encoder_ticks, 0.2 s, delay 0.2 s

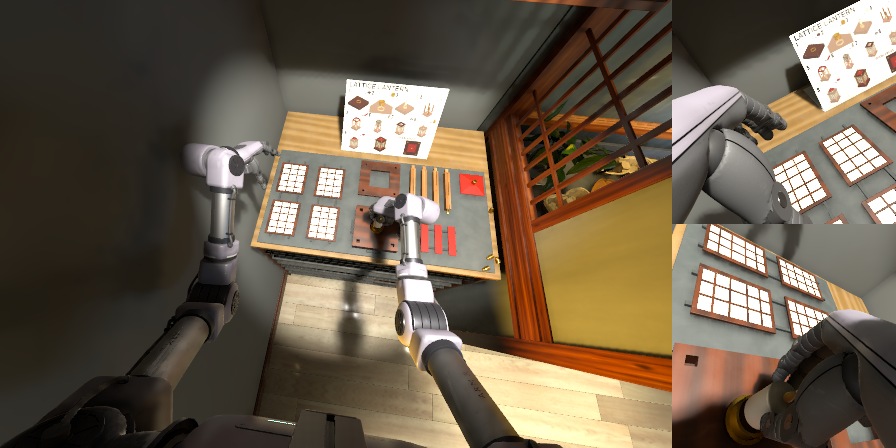R joints 27 -7 62 26 -70 -63, 570 -111 129, 0 0 -100, 50 87 0, 28, tips 15 23 124, 22 66 125, 5 67 125, -12 43 56, -28 41 50. L joints 24 11 97 26 -80 5, 607 270 335, 4 -28 -96, -99 8 -7, 96, tips 15 12 123, 26 -105 124, 5 -106 125, -16 -106 122, -40 -102 103. Torso joints 711. Base. Camera 215 7 949, 36 5 -93, 13 -99 0
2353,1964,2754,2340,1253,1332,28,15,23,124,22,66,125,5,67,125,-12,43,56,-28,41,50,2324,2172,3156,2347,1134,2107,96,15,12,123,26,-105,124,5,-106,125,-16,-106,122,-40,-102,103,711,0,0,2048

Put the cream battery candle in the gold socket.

2360,1964,2714,2343,1289,1313,13,18,46,118,21,56,122,5,56,120,-12,43,55,-28,41,50,2324,2172,3156,2347,1134,2107,96,15,12,123,26,-105,124,5,-106,125,-16,-106,122,-40,-102,103,711,0,0,2048
